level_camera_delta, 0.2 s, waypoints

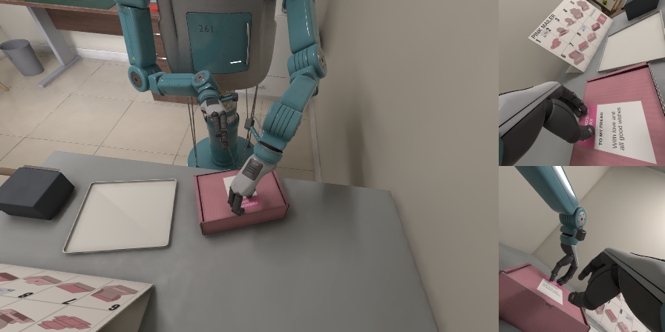R -44 454 448, 23 67 -71, 10 -74 -67, 17, tips 15 24 124, 15 70 126, 6 43 74. L 12 506 303, 0 100 0, 59 0 81, 29, tips 15 -26 124, 21 -71 126, 3 -70 126. Base. Camera 1333, 4 77 63, 100 -5 0

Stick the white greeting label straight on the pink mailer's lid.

R448489489508492506523t500482500i500517500m500500500 L494494526500499500500t500500500i501501499m500501500 B500500500
